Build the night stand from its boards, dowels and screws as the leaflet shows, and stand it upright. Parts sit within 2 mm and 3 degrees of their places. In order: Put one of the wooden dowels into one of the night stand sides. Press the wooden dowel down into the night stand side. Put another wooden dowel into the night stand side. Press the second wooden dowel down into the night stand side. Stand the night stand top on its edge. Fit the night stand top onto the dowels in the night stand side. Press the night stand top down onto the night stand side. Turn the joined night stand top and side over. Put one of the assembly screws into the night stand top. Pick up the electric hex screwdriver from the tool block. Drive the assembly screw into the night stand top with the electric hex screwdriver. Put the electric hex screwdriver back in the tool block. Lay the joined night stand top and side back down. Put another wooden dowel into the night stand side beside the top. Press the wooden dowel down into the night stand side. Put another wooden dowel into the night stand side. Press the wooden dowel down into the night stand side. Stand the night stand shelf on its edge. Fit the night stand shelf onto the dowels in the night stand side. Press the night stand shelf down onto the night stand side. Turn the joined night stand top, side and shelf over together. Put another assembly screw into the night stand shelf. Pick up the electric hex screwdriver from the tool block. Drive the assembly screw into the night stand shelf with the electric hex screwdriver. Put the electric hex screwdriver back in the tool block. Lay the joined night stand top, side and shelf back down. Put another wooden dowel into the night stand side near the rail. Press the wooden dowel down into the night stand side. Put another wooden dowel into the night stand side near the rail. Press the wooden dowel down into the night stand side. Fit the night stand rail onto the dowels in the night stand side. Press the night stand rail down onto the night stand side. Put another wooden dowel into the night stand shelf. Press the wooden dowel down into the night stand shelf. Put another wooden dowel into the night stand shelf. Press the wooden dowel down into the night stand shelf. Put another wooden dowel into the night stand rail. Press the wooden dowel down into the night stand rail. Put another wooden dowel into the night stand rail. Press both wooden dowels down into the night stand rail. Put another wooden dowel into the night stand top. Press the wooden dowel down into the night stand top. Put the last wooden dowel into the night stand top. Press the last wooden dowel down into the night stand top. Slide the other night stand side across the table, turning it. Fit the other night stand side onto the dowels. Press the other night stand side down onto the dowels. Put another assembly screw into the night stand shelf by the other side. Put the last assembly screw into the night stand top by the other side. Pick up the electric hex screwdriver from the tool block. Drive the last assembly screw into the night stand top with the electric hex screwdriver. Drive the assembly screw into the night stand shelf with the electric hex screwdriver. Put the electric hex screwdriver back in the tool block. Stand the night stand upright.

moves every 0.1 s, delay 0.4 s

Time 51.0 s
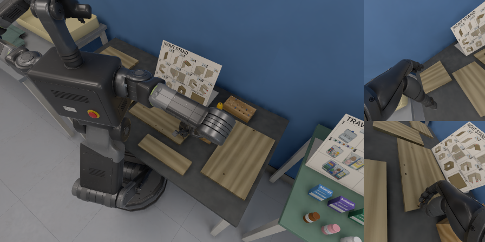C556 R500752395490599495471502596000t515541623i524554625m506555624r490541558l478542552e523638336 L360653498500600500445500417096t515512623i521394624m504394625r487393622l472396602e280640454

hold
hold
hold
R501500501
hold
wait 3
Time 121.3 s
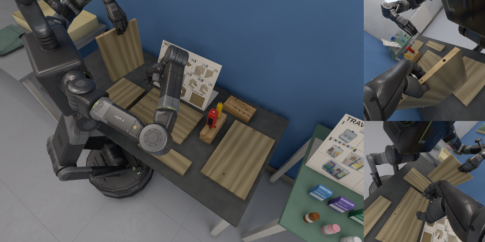C556 R471672407500600500417500556045t515517624i521577625m504577625r488578622l473579609e479650327 L416664500500600500443500582009t515468624i521442626m505444626r487447622l472449609e343655546

B508478496
B503490498
hold
hold
hold
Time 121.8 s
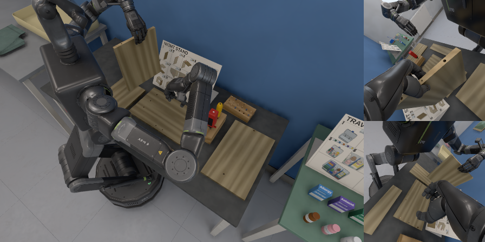C556 R492672387499600500419499558045t515517624i521577625m504577625r488578622l473579609e497650307 L441664481500600500446500584009t514468624i521442626m505445625r487448622l473449608e368654530

hold
hold
hold
hold
hold
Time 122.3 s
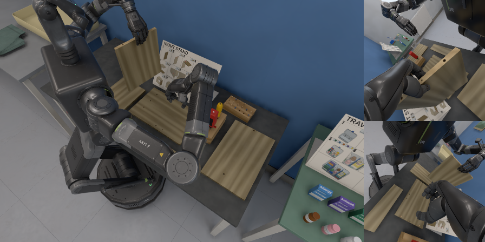C556 R492671386500600500419500558045t515517624i521577625m504577625r488578622l473579609e499650305 L441664481500600500446500584009t514468624i521442626m505445625r487447622l473449608e371654529

R499497500 L508499494502502500500
R500496499 L518502484505503501500
R501494499501500499500 L523503467506503502500
R502492499 L522504454506502501500
R501490499 L524507448504500500500
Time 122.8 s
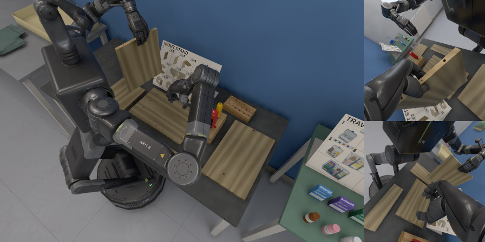C556 R493672386500600500419500559045t515517624i521577625m504577625r488578622l473579609e499650305 L442664480500600500446500584009t514468624i521442626m505445625r487447622l473449608e371655529

R500489499501500499500 L527512451502498500500
R499488501502500499500 L533516458500496500500
R499487502 L538518463499495499500
R500488502 L542517467499494498500
R500490500 L544515469499494498500t501454475l500501500
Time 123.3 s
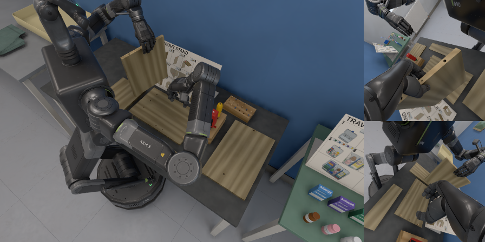C556 R494669386501600501419500559045t515517624i521577625m504577625r488578622l473579609e499649305 L452667465498600508449492586009t514468624i521442626m505445625r487447622l473449608e392656527

R499497499 L545513469498494498500
R498503498499500500500 L546511468498495498500
R497507498 L545508467498495498500
R497507499 L546505466498494499500
R496507500499500500500 L545502465498494499500e536497468
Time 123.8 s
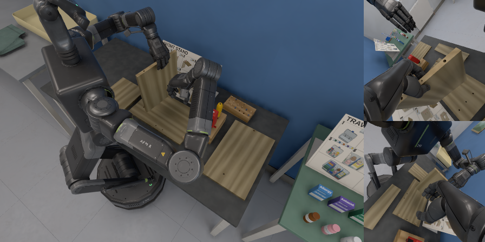C556 R494664386501600503419500559045t515517624i521577625m504577625r488578622l473579609e500648307 L470677447498600507443493582010t514468624i521443626m505445625r487447622l473449608e414660518

R496507501 L543500465498495498500e534495466
R496507501 L538497467498496498500e529495468
R497506501 L532495470498496498500e525494470
R497506501499500501500 L527493474498496498500e521493473
R496506501 L524493476t502453474m500512494l499500500e518494474
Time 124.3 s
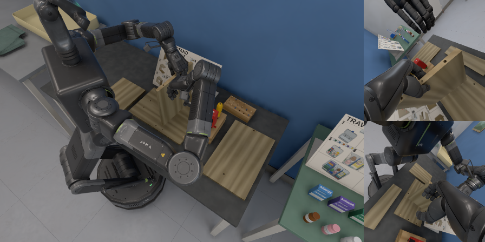C556 R494667386501600501419500559045t515517624i521577625m504577625r488578622l473579609e499648306 L492682431498600503435496576010t514468625i521443626m505445625r487448622l472449609e432662503

R497505501 L519493481499497499500e514493479
R497504500 L513494486e510495484
L506495493e505498491
Ll501500500e502498497
hold
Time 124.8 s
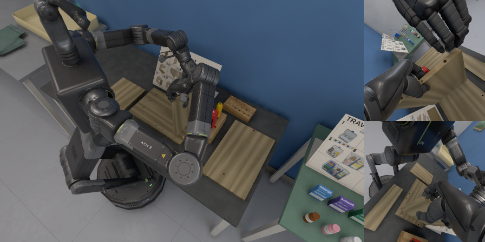C556 R493670386500600500419500559045t515517624i521577625m504577625r488578622l473579609e499649306 L508682416500600501431499572010t514468625i521443626m505445625r487448622l472449609e444659489

hold
hold
hold
hold
hold
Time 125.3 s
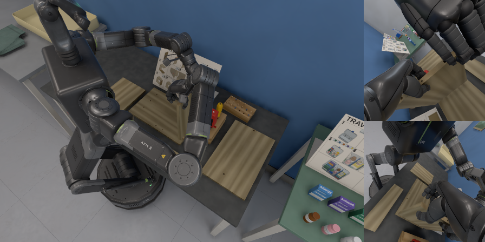C556 R493672386500600500419500559045t515517624i521577625m504577625r488578622l473579609e499650305 L512681412500600500430500571010t514468625i521443626m504445625r487448622l472449609e446659485

R497498501 L498495501
hold
hold
L498496501
hold
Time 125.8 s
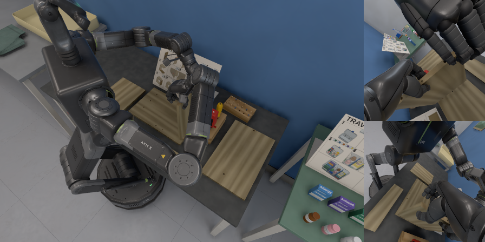C556 R493672386500600500419500559045t515517624i521577625m504577625r488578622l473579609e499650305 L512681412500600500430500571010t514468625i521443626m504445625r487448622l472449609e446659485

hold
hold
hold
hold
hold
hold
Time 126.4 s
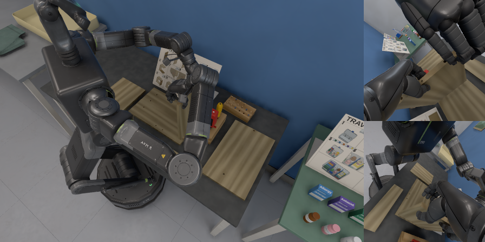C556 R493672386500600500419500559045t515517624i521577625m504577625r488578622l473579609e499650305 L512681412500600500430500571010t514468625i521443626m504445625r487448622l472449609e446659485

hold
L498497500
L498498500499500500500
L498499499
L498498499499499500500
L498498499499499500500t503454474i498529484l501501500
L498498499
L498499500499500501500
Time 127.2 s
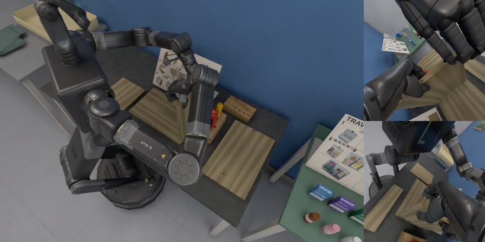C556 R493672386500600500419500559045t515517624i521577625m504577625r488578622l473579609e499650305 L512682412500600500430500571010t514468625i521443626m504445625r487448622l472449609e446659485

hold
L498497500
hold
hold
Ll499500500
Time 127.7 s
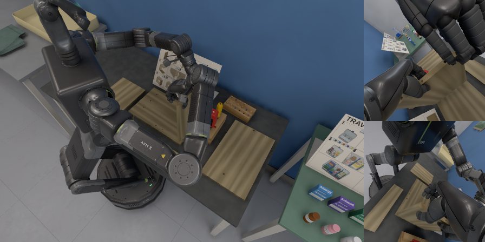C556 R493672386500600500419500559045t515517624i521577625m504577625r488578622l473579609e499650305 L512683412499600498429500571010t514469625i521443626m504445625r487448622l473449609e446660485

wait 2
L499499500
L499502500
L498503500
L498502501
L498502501
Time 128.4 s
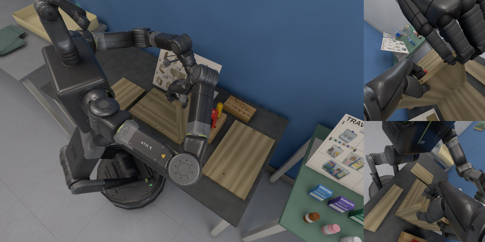C556 R493672386500600500419500559045t515517624i521577625m504577625r488578622l473579609e499650305 L512683411499600498429500571010t514469625i521443626m504445625r487448622l472449609e446660485

L498503501
L498504501e499501501
R499499501 L499505502e499501501
L500505503e499502501
L500505503e499503500
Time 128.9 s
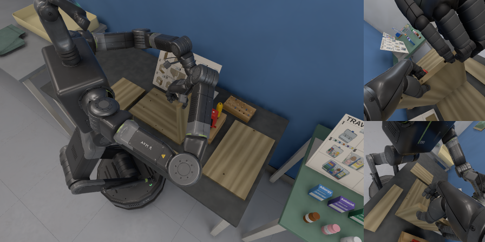C556 R493672386500600500419500559045t515517624i521577625m504577625r488578622l473579609e499650305 L512685411499600498429501571010t514469625i521443626m504445625r487448622l472449609e446662485

Le499503500
Lt504454474m501511495l501500500
hold
hold
hold
hold
